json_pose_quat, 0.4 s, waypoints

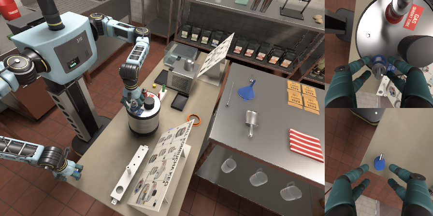R 334 -430 839, 0 0 -100, 88 48 0, 42, tips 19 -29 131, 19 29 131, -19 29 131, -19 -29 131. L 451 -36 1018, 0 0 -100, 96 28 0, 37, tips 19 27 131, 19 -26 131, -19 -26 131, -19 25 131. Base. Camera 780 -489 1682, -22 59 -78, 90 42 7
{"right": {"position": [0.334, -0.430, 0.839], "rotation": [0.002, -0.511, -0.860, -0.001], "gripper": 0.042, "thumb": [0.019, -0.029, 0.131], "index": [0.019, 0.029, 0.131], "middle": [-0.019, 0.029, 0.131], "ring": [-0.019, -0.029, 0.131]}, "left": {"position": [0.451, -0.036, 1.018], "rotation": [0.000, -0.601, -0.799, 0.001], "gripper": 0.037, "thumb": [0.019, 0.027, 0.131], "index": [0.019, -0.026, 0.131], "middle": [-0.019, -0.026, 0.131], "ring": [-0.019, 0.025, 0.131]}, "base": [0.000, 0.000, 0.000]}

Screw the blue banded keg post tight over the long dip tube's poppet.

{"right": {"middle": [-0.019, 0.028, 0.131]}, "left": {"position": [0.459, -0.037, 1.019], "rotation": [0.000, -0.109, -0.994, 0.000], "thumb": [0.019, 0.026, 0.131], "index": [0.019, -0.027, 0.131], "middle": [-0.019, -0.025, 0.131]}}
